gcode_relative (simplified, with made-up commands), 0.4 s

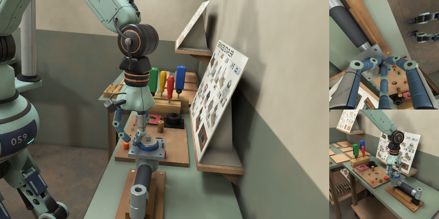R 501 -34 147, -1 0 -100, -73 68 0, 15, tips 0 -16 147, 14 7 146, -13 8 146. Base. Camera 747 -571 466, -28 89 -37, 94 33 8

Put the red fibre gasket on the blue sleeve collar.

G91 G1 X-2.9 Y10.2 Z12.9 A0.0 B0.0 C-3.3 S15.9
